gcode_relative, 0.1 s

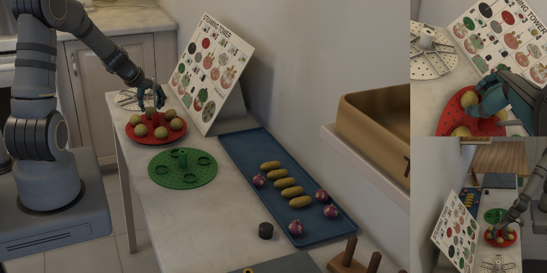R 371 331 57, 0 1 -100, 98 21 0, 38, tips 13 13 105, 17 64 106, 3 63 106. Base. Camera 145 -779 639, 29 80 -53, 94 -34 1

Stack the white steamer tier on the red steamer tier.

G91 G1 X0.5 Y15.9 Z12.3 A2.7 B1.0 C2.5 S45.5
M100 (thumb) 0.0 1.2 0.0
